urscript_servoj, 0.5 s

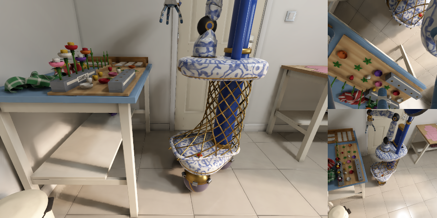R joints 9 -14 -39 114 -9 77 -135, 222 -247 1142, 0 0 -100, 0 100 0, 142, tips 0 -82 147, 71 41 147, -71 41 147. Torso joints 537. Base. Camera 514 979 1015, -19 -90 -39, -98 20 1
servoj([0.1605, -0.2529, -0.6832, 1.9967, -0.1626, 1.3447, -2.3618])
rq_move(0)
set_thumb([0.000, -0.082, 0.147])
set_index([0.071, 0.041, 0.147])
set_middle([-0.071, 0.041, 0.147])
set_torso([0.537])
set_base([0.000, 0.000, 0.0000])

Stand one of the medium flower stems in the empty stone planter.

servoj([0.1611, -0.2548, -0.6830, 1.9980, -0.1636, 1.3453, -2.3619])
set_base([0.079, -0.047, -0.1107])
